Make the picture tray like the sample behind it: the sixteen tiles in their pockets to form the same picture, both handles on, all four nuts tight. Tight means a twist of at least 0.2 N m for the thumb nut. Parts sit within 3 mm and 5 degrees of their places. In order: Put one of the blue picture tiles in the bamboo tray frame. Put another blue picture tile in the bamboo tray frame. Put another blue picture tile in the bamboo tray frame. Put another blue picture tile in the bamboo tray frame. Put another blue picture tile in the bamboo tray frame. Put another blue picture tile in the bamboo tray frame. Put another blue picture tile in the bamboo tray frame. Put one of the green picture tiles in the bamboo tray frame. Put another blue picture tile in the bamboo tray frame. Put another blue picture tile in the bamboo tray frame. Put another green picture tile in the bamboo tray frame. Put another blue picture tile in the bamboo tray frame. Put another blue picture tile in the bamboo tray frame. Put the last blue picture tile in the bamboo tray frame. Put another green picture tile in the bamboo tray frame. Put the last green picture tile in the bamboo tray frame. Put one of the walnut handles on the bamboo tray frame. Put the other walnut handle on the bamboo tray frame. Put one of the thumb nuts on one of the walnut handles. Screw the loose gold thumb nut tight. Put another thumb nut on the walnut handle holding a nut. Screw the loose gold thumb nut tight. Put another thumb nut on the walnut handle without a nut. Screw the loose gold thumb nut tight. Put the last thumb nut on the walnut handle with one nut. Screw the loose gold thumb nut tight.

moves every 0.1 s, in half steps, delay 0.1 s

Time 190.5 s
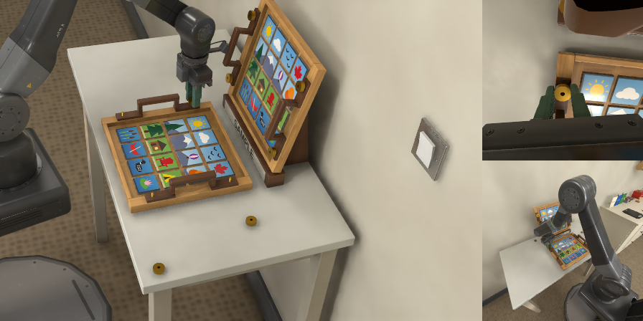C543 R490794619500600500543500410023e435666592

R498502499500610500500
R498502499500610500500
R498502499500610500500
R498502499500610500500
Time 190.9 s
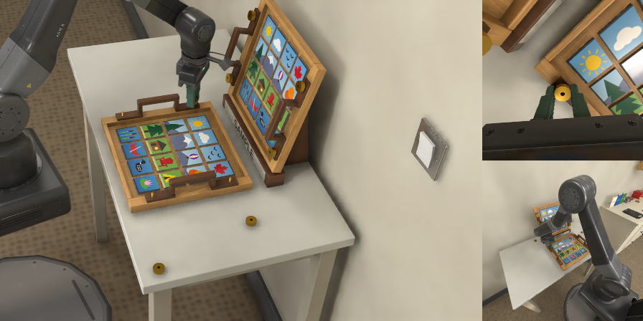C543 R490794619500600500461500408023e435666592

R498502499500610500500
R498502499500610500500
R498502499500610500500
R498502499500610500500
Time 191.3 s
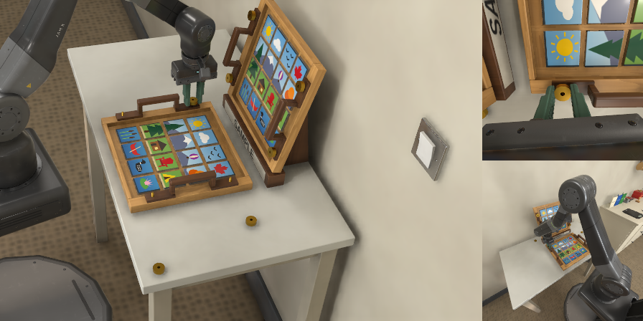C543 R490794619500600500405500468023e435666592

R498502499500610500500
R500502500500602500515
R500502500500562500510
R500502500500520500500
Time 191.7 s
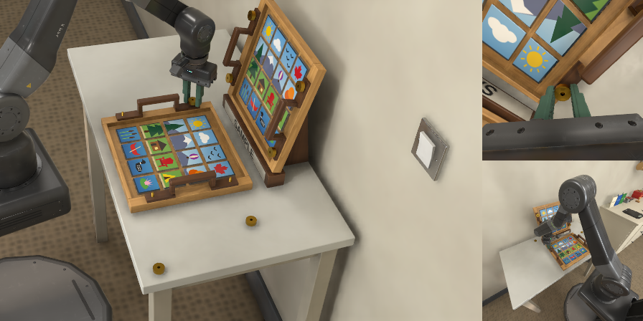C543 R490794619500600500412500548023e435666592

hold
R498504499500492500500
R498504499500452500500
R498504499500410500500
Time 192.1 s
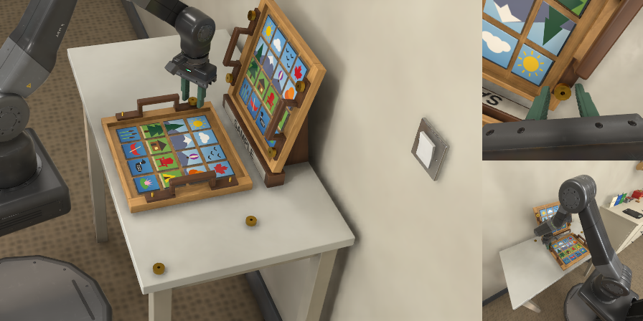C543 R490794619500600500416500554038e435666592

R498504499500390500505
R498504499500388500500
R500504500500388500500
R500504500500388500500
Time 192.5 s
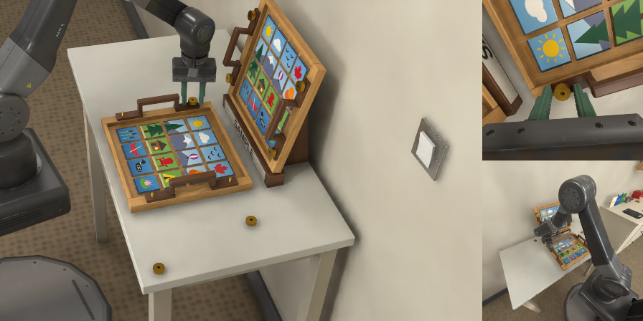C543 R490794619500600500402500480033e435666592

R499502497500388500500
R499502497500388500500
R498502499500388500500
R500504500500388500500
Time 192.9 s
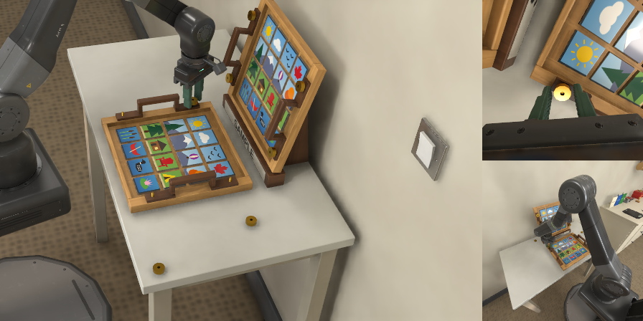C543 R490794619500600500452500412033e435666592

R500504500500388500500
R498504499500388500500
R498504499500388500500
R500502500500388500500
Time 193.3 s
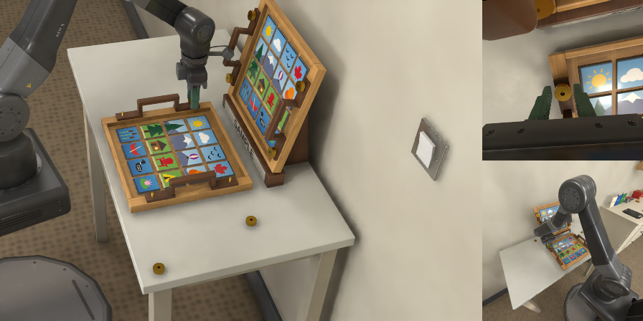C543 R490794619500600500535500407033e435666592

R500502500500386500500
R498504499500386500500
R499504497500388500500
R499504497500388500500
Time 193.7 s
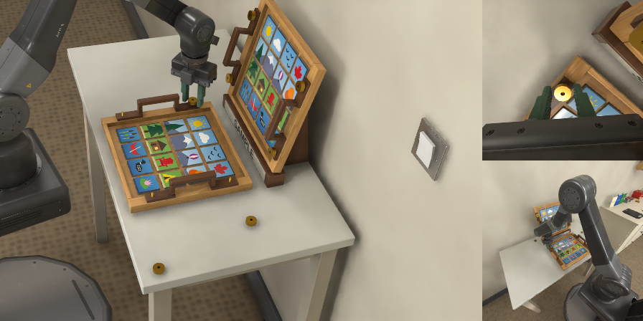C543 R490794619500600500594500467033e435666592

R500502500500388500500
R500502500500388500500
R498504499500388500500
R498504499500396500480
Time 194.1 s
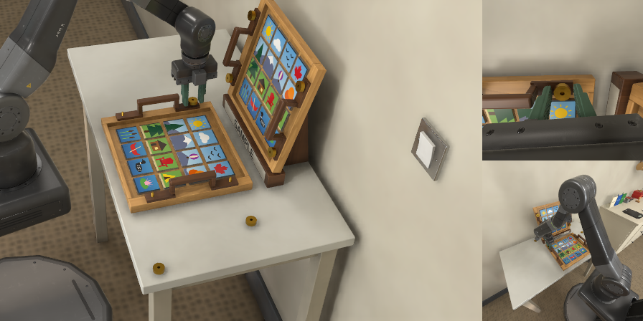C543 R490794619500600500586500550033e435666592

R498504499500436500500
R500502500500478500500
hold
hold
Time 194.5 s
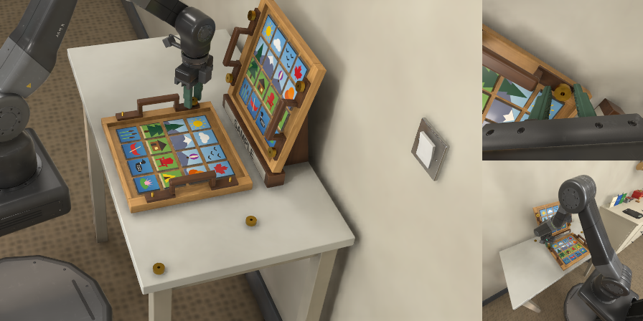C543 R490794619500600500551500586033e435666592

hold
hold
hold
R498504499501548498500
R498504499501596498500
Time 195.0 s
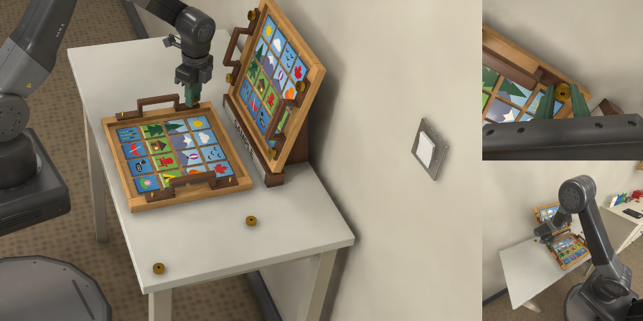C543 R490794619500600500556500583023e435666592

R498504499500612500500
R498504499500612500500
R498504499500612500500
R498504499500612500500
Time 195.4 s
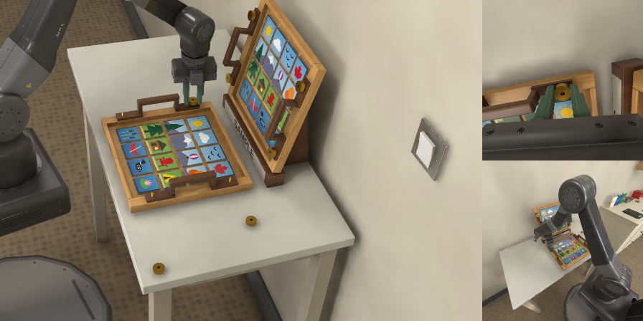C543 R490794619500600500599500513023e435666592

R498504499500612500500
R498504499500612500500
R498504499500614500500
R498504499500614500500
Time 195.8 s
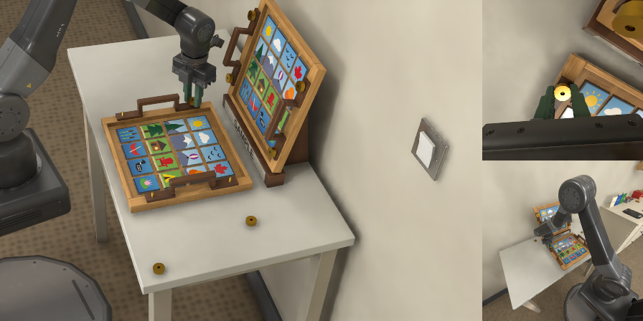C543 R490794619500600500574500433023e435666592

R498504499500612500500
R498504499500612500500
R498504499500612500500
R498504499500612500500
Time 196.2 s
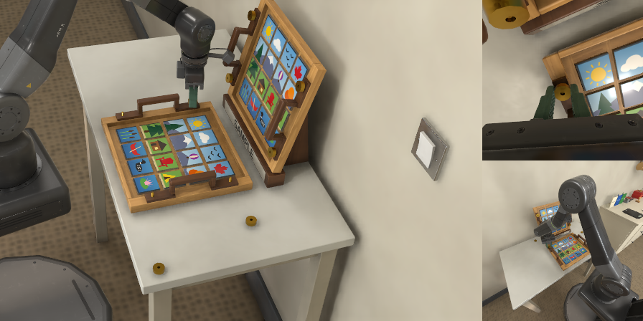C543 R490794619500600500497500400023e435666592

R498504499500612500500
R498504499500612500500
R498504499500612500500
R498504499500614500500
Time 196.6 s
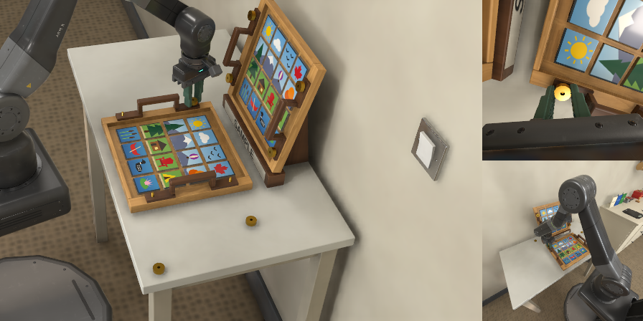C543 R490794619500600500422500438023e435666592

R498504499500614500500
R498504499500612500500
R498504499500612500500
R498504499500604500515
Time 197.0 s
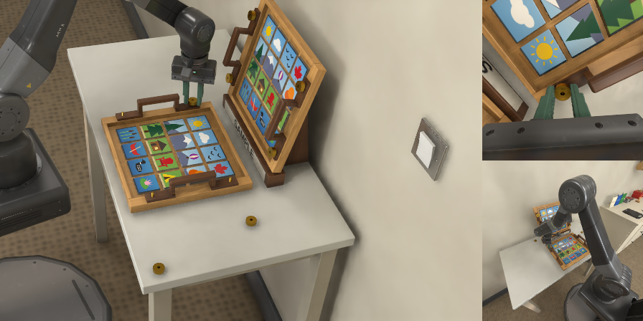C543 R490794619500600500402500519023e435666592

R498504499500564500510
R498504499500522500500
hold
R500504500500492500500
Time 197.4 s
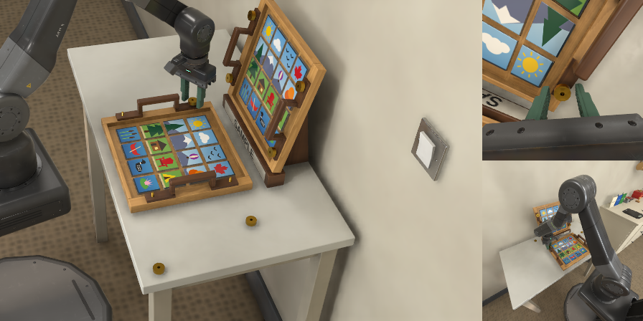C543 R490794619500600500417500556038e435666592

R500504500500452500500
R500502500500410500500
R501502498500392500500
R499504497500388500500
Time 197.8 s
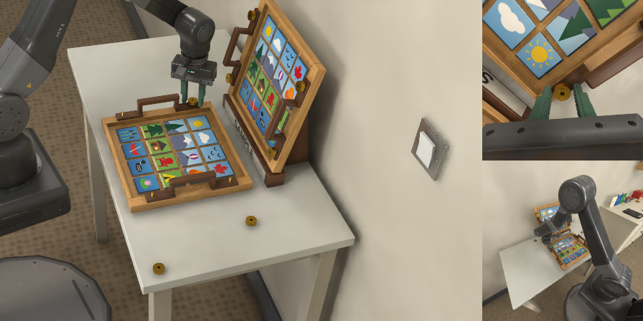C543 R490794619500600500401500513033e435666592

R498504499500388500500
R498502499500388500500
R500502500500388500500
R500504500500388500500
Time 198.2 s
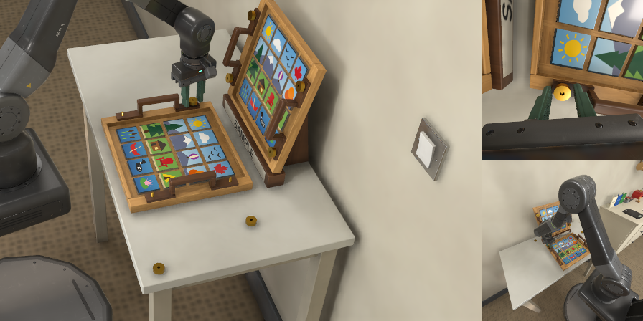C543 R490794619500600500426500433033e435666592

R498504499500388500500
R498504499500390500500
R500504500500390500500
R500504500500388500500
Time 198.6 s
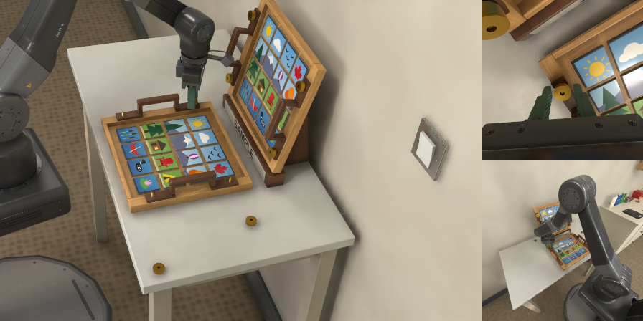C543 R490794619500600500502500400033e435666592

R499502497500388500500
R499502497500388500500
R498504499500388500500
R500504500500390500500
